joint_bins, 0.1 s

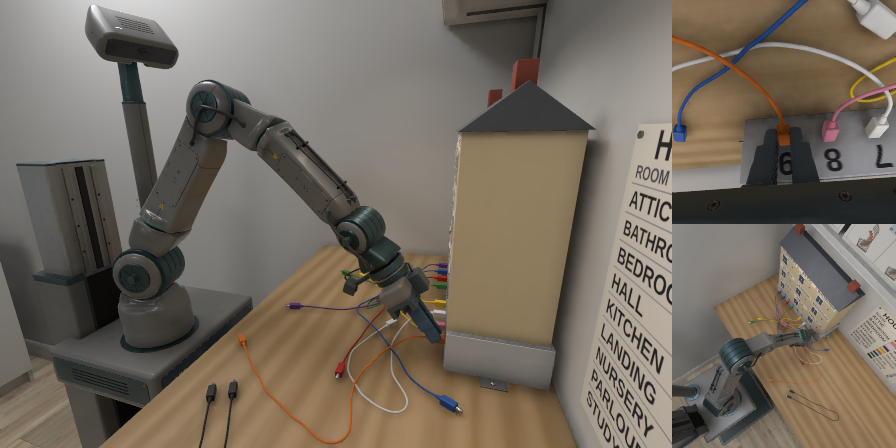R joints -16 26 -17 108 29 11 -23, 670 27 922, 60 1 -80, 0 100 1, 11. Torso joints 434. Base. Camera 680 -521 1268, -31 91 -26, 95 32 -2

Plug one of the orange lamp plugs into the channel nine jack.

128 128 128 128 128 128 128 0 128 128 128 128
